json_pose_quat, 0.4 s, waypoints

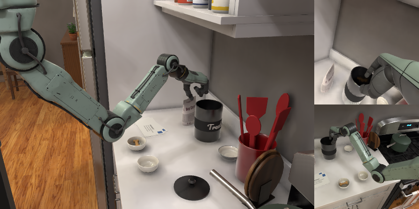R 718 342 235, 19 25 -95, 97 11 22, 15, tips 20 32 149, 20 80 150, 8 52 89, -13 48 80. Camera 283 -801 707, 20 90 -39, 98 -21 0
{"arm": {"position": [0.718, 0.342, 0.235], "rotation": [0.010, -0.650, -0.743, -0.159], "gripper": 0.015, "thumb": [0.020, 0.032, 0.149], "index": [0.020, 0.080, 0.150], "middle": [0.008, 0.052, 0.089], "ring": [-0.013, 0.048, 0.080]}}

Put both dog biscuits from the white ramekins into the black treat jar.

{"arm": {"position": [0.583, 0.300, 0.210], "rotation": [0.051, -0.627, -0.706, -0.327], "index": [0.020, 0.080, 0.151]}}
